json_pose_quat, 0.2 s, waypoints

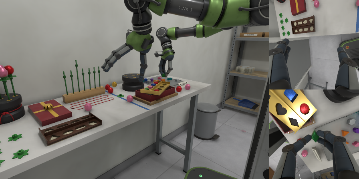R 435 -143 107, 8 2 -100, 83 -55 6, 13, tips 0 -15 145, 12 15 147, -12 15 146. L 390 351 211, 38 23 -90, -41 -83 -39, 126, tips 0 75 145, 12 -74 147, -12 -74 147. Base. Camera 63 819 334, 50 -81 -31, -85 -52 -1
{"right": {"position": [0.435, -0.143, 0.107], "rotation": [0.011, 0.881, 0.472, 0.040], "gripper": 0.013, "thumb": [0.000, -0.015, 0.145], "index": [0.012, 0.015, 0.147], "middle": [-0.012, 0.015, 0.146]}, "left": {"position": [0.390, 0.351, 0.211], "rotation": [0.162, -0.942, 0.246, -0.160], "gripper": 0.126, "thumb": [0.000, 0.075, 0.145], "index": [0.012, -0.074, 0.147], "middle": [-0.012, -0.074, 0.147]}, "base": [0.000, 0.000, 0.000]}

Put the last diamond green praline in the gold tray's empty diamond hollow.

{"right": {"position": [0.417, -0.109, 0.107], "rotation": [0.027, 0.786, 0.614, 0.062], "gripper": 0.000, "thumb": [0.000, -0.010, 0.144], "index": [0.012, 0.010, 0.145], "middle": [-0.012, 0.012, 0.145]}, "left": {"rotation": [0.162, -0.942, 0.246, -0.161]}}
